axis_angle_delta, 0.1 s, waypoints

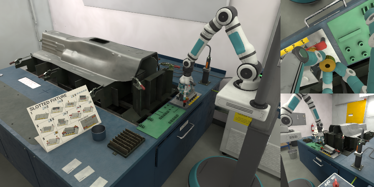R 471 -14 153, 1 0 -100, 99 15 1, 22, tips 0 -18 146, 90 -29 144, 11 16 146, -11 16 146, -89 -29 145. Base. Camera -166 1357 996, 54 -68 -50, -78 -62 0

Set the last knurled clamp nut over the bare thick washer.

position: 4.7 -12.2 -0.3; rotation: 0.00 0.00 1.00 25.3; gripper: 0.8; thumb: 0.0 1.5 -0.9; index: 0.0 0.0 0.0; middle: -0.7 -1.2 -0.7; ring: 0.7 -1.0 -0.6; little: 0.0 0.0 0.0
base: 0.0 0.0 0.0
